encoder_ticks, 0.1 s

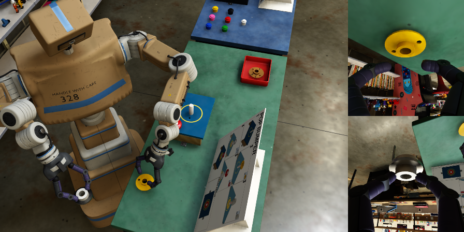R joints 128 19 -98 73 -72 11 36, 572 -137 227, 53 24 -81, -42 91 0, 31, tips 0 -24 145, 0 24 146. L joints 107 21 -107 74 -49 27 -13, 520 77 37, 11 -53 -84, 98 21 0, 45, tips 0 31 130, 0 -30 131. Torso joints 401. Base. Camera 1144 -40 1215, -57 24 -79, 44 90 -4
3505,2261,937,2881,1230,2179,2454,31,0,-24,145,0,24,146,3264,2283,836,2891,1486,2351,1898,45,0,31,130,0,-30,131,401,0,0,2048

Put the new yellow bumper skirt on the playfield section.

3505,2261,938,2882,1230,2179,2454,17,0,-13,142,0,7,141,3229,2279,831,2890,1509,2322,1889,44,0,32,130,0,-30,131,401,0,0,2048
